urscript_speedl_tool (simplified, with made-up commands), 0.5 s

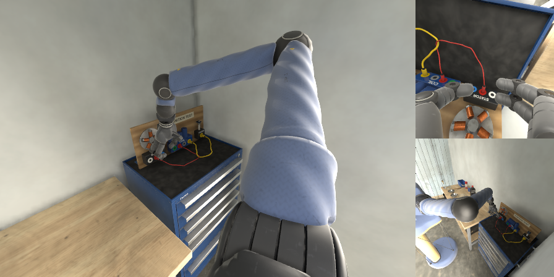R -207 457 748, -16 93 32, -55 18 -82, 40, tips 0 -32 159, 15 30 160, -15 31 160. Base. Head -64 27. Camera 603, 0 46 89, 100 0 0

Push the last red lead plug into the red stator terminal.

speedl(in_tool([0.073, 0.010, -0.107, 0.28, -0.48, 0.01]), a=5)
rq_move(187)
set_thumb([0.000, 0.000, 0.000])
set_index([0.000, 0.000, 0.000])
set_middle([0.000, 0.000, 0.000])
set_base([0.000, 0.000, 0.000])
set_head([0.00, 0.00])
